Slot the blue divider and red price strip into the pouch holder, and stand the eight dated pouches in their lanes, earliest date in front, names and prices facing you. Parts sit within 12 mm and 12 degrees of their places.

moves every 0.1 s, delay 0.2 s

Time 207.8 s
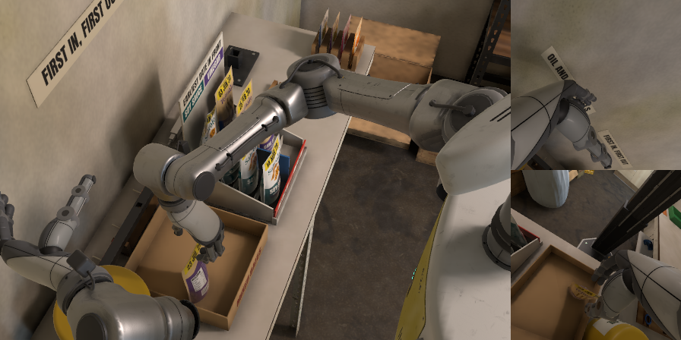C552 R468769413469594512588534467046t514520634i525582636m507582635r488582631e529711464 L432662367490498600597475509104t509510633i525388635m507387635r489387631e470722261

R502502500500500500500
hold
hold
hold
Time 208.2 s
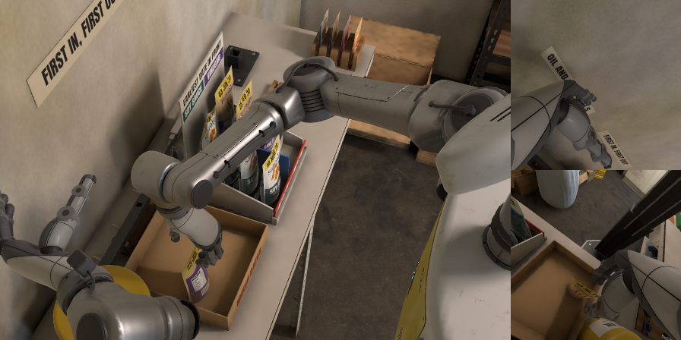C552 R468770413468594511589534469046t514520634i525582636m507582635r488582631e529711463 L432662368490498600597476509104t509510633i525388635m507387635r489387631e470722261

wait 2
R502499501
hold
R501499500
hold
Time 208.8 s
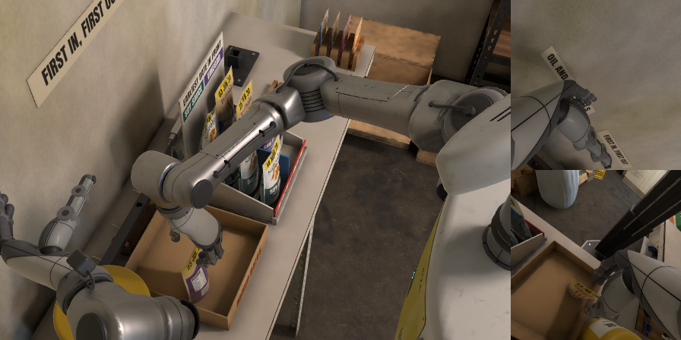C552 R468770413468594511589534469046t514520634i525582636m507582635r488582631e529711464 L432662368490498600597476509104t509510633i525388635m507387635r489387631e470722261

hold
R501506499500501500500
R501514498500502501500
R501522498500502501500
R501527499
R501530500
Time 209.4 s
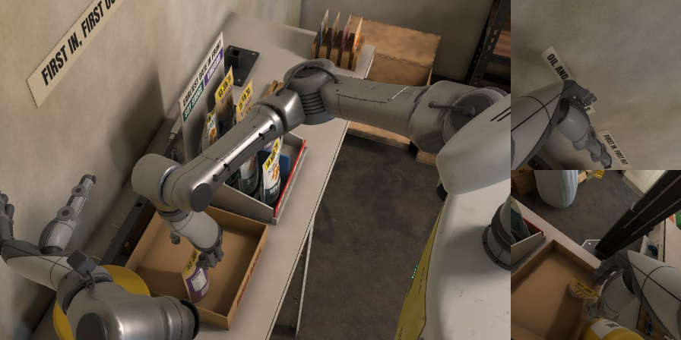C552 R468775413468594512588534467046t514520634i525582636m507582635r488582631e530714462 L432662368490498600597476509104t509510633i525388635m507387635r489387631e470722261

R501528500
R502523500
R502517499
R501509499
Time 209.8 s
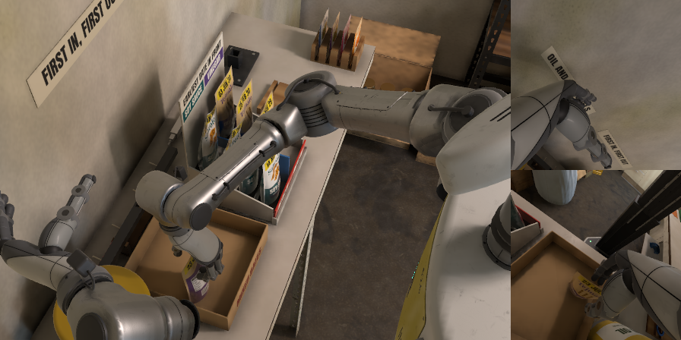C552 R468787413468594512588534467046t514520634i525582636m507582635r488582631e531719459 L432662368490498600597476509104t509510633i525388635m507387635r489387631e470722261

hold
hold
hold
R503499500t501504500i500496500m500497500r500496500
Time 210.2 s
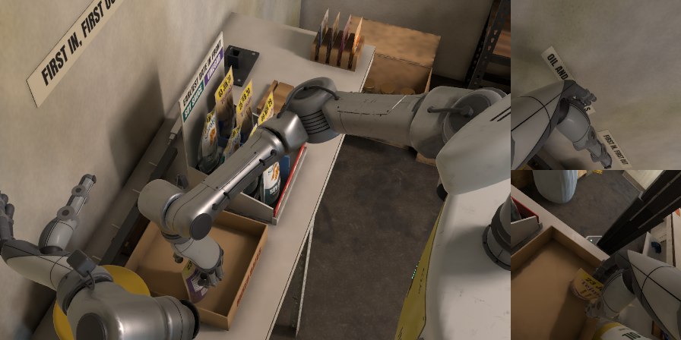C552 R468791413468594512588534467046t514520634i525582636m507582635r488582631e531721458 L432662368490498600597476509104t509510633i525388635m507387635r489387631e470722261

R504499500t501506500i500494500m500495500r500495500
R505499500i500494500r500495500
R505499499t501504500i500494500m500495500r500495500
R504500498t501503500i500494500m500495500r500495500
R504500499t500503500i500494500m500495500r500495500
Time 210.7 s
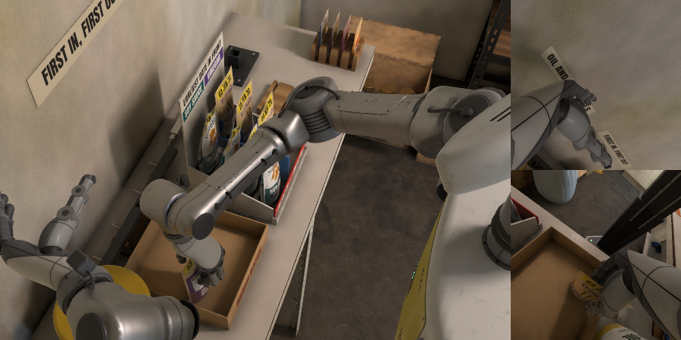C552 R469791413468594512588534467035t514525634i525576636m507577635r489577631e532721459 L432662368491498600597476509104t509510633i525388635m507387635r489387631e470722261

R504499499t501503500i500494500m500495500r500495500
R504499499t501503500i500494500m500495500r500495500
R504499498t501504500i500494500m500495500r500495500
R504499498i500493499m500495500r500495500
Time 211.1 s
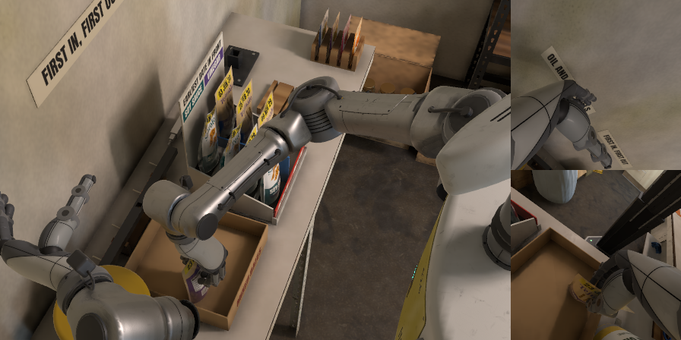C552 R470791412468594512588534467025t515528634i525569636m506571635r489571631e533721459 L432662368491498600597476509104t509510633i525388635m507387635r489387631e470722261

R504499499t501505500i500493499m500495500r500495500
R504499499t501505500i500493499m500495500r500495500
R504499499t501506500i500494500m500495500r500495500
Rt501506500i499494500m500495500r500495500
